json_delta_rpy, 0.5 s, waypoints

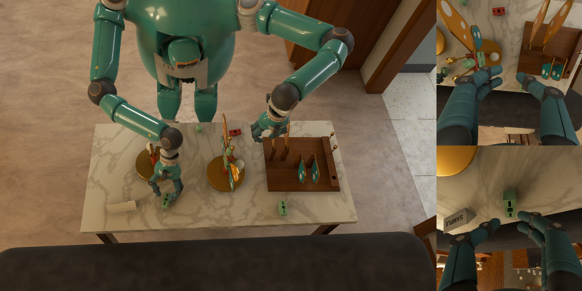R 587 -7 68, 45 -9 -89, 18 98 -1, 28, tips 0 -24 144, 12 21 145, -12 21 145. L 436 312 269, -10 -3 -99, -17 99 -1, 22, tips 0 20 145, 12 -19 146, -12 -19 146. Base. Camera 1024 142 1193, -50 2 -86, -7 100 6

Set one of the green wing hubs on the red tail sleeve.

{"right": {"position": {"x": -0.3, "y": -1.1, "z": -1.4}, "rotation": {"roll": 0.1, "pitch": 0.0, "yaw": 0.0}, "grip": 0.31, "thumb": {"thumb_x": 0.0, "thumb_y": -5.2, "thumb_z": 1.4}, "index": {"index_x": 0.0, "index_y": 6.3, "index_z": 1.2}, "middle": {"middle_x": 0.0, "middle_y": 6.3, "middle_z": 1.2}}, "left": {"position": {"x": 27.1, "y": 162.3, "z": -104.0}, "rotation": {"roll": -0.9, "pitch": 9.6, "yaw": -4.1}, "grip": 0.17, "thumb": {"thumb_x": 0.0, "thumb_y": -0.4, "thumb_z": 0.1}, "index": {"index_x": 0.0, "index_y": 0.5, "index_z": 0.1}, "middle": {"middle_x": 0.0, "middle_y": 0.1, "middle_z": 0.1}}, "base": {"forward": -0.2, "left": 0.1, "turn_left": 0.0}}
